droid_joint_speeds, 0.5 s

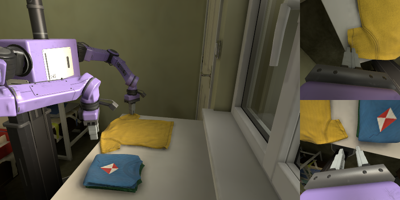R joints 67 65 100 129 -67 -98 -108, 375 -180 883, -6 16 -99, 34 -92 -17, 36. L joints 65 72 87 119 -84 -83 -136, 395 280 784, -2 -3 -100, -50 -87 4, 3. Torso joints 745. Base. Camera 723 -786 1258, -18 93 -33, 98 20 1

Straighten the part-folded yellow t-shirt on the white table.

[0.00, 0.00, 0.00, 0.00, 0.00, 0.00, 0.00, 0.61, 0.21, -0.09, 0.10, 0.24, 0.28, -0.41, 0.85, 1.00, 0.000, 0.000, 0.000, 0.000]
